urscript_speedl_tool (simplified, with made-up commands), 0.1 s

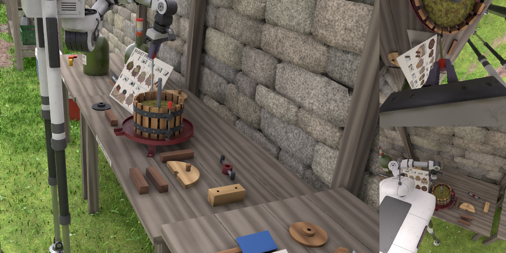R -130 442 1775, -25 95 20, -60 1 -80, 16. Base. Camera 794, 3 40 92, 100 -7 0

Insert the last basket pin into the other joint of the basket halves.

speedl(in_tool([-0.019, 0.005, 0.037, 0.00, 0.00, 0.00]), a=5)
rq_move(254)
set_base([0.000, 0.000, 0.00])
